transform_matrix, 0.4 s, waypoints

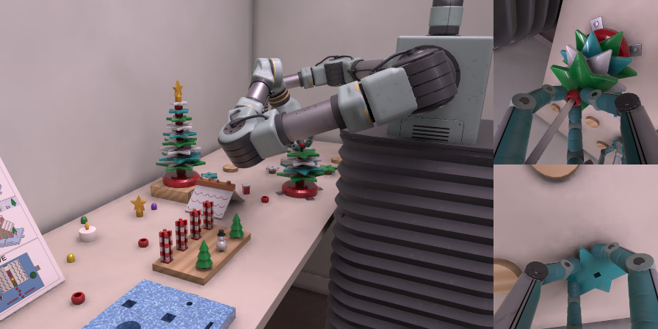R 617 -345 28, 2 3 -100, 64 77 4, 29, tips 0 -1 143, 29 14 146, -30 14 146. L 365 -80 150, -29 -41 -87, 45 74 -50, 18, tips 0 15 145, 17 -11 147, -13 -9 147. Base. Camera 5 1040 455, 41 -86 -30, -90 -43 1
right matrix: -0.769 0.639 0.022 0.617 0.640 0.768 0.027 -0.345 0.000 0.035 -0.999 0.028; gripper: 0.029; thumb: 0.000 -0.001 0.143; index: 0.029 0.014 0.146; middle: -0.030 0.014 0.146
left matrix: -0.847 0.448 -0.287 0.365 0.531 0.741 -0.411 -0.080 0.028 -0.500 -0.865 0.150; gripper: 0.018; thumb: 0.000 0.015 0.145; index: 0.017 -0.011 0.147; middle: -0.013 -0.009 0.147
base: 0.000 0.000 0.000

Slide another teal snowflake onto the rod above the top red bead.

right matrix: -0.837 0.548 0.019 0.595 0.548 0.836 0.031 -0.323 0.001 0.036 -0.999 0.116; gripper: 0.014; thumb: 0.000 0.003 0.140; index: 0.014 0.008 0.142; middle: -0.015 0.009 0.141
left matrix: -0.846 0.448 -0.289 0.370 0.532 0.741 -0.410 -0.072 0.030 -0.501 -0.865 0.167; gripper: 0.027; thumb: 0.000 0.020 0.145; index: 0.021 -0.014 0.146; middle: -0.017 -0.011 0.146
